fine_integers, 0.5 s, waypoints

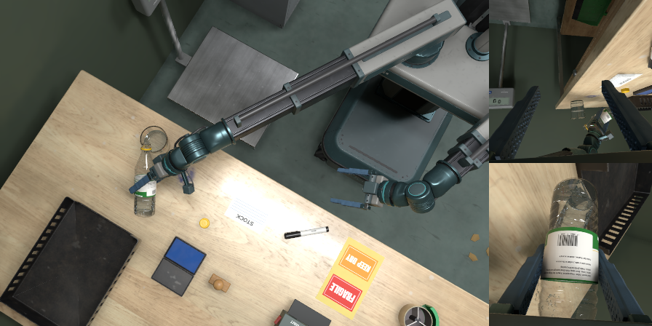R 820 -654 83, 65 -43 -63, 55 -31 78, 58. L 528 -162 80, 20 -74 -65, 96 27 0, 80. Camera 797 -322 1401, -14 -8 -99, -51 86 0
82017,-65403,8333,20006,11393,4984,5845,52835,-16160,8030,14355,18833,-6640,8000

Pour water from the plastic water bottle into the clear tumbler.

82218,-62097,10662,16606,13826,3891,5549,52827,-16152,8014,14339,18822,-6660,8000
